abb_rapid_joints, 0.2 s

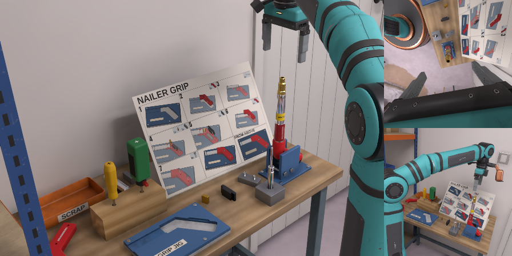R joints -37 -5 85 0 100 60, 479 319 1153, 0 0 -100, 39 92 0, 110. Base. Camera -683 -73 1615, 75 44 -49, 48 -87 -4
MoveAbsJ [-37.4,-5.1,84.8,-0.1,100.0,60.3], vmax, fine, tool0;
g_MoveTo 110.0;
Set_base [0.0,0.0,0.0];

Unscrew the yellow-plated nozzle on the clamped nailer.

MoveAbsJ [-37.3,-5.4,86.6,-0.1,98.6,72.2], vmax, fine, tool0;
g_MoveTo 70.0;
Set_base [0.0,0.1,0.0];
